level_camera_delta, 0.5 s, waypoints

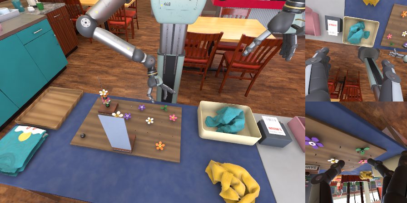R 41 635 628, 25 82 -51, 91 -2 42, 57, tips 0 -38 145, 23 103 129, 0 36 147, -23 102 129. L 451 279 533, 0 100 0, -99 0 10, 126, tips 0 76 145, 23 -74 147, 0 -74 147, -23 -74 147. Base. Camera 718, 0 72 69, 100 0 0

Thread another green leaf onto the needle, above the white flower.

R532518499499496500501t500499500i500500500m500500500r500500500 L501500500 B500500500
